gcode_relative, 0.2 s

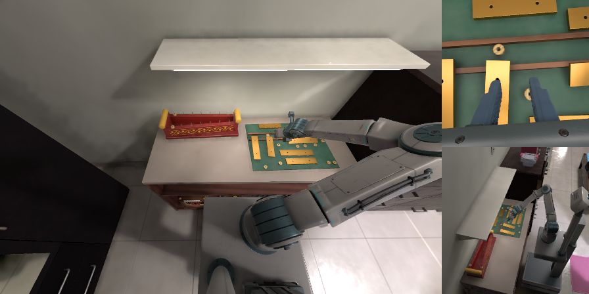R 540 -189 101, 50 2 -86, 6 -100 1, 32. Base. Camera -5 150 775, 57 0 -82, 1 -100 0

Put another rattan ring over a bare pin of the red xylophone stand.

G91 G1 X-4.3 Y-13.9 Z-22.9 A0.3 B0.0 C-0.2 S31.9
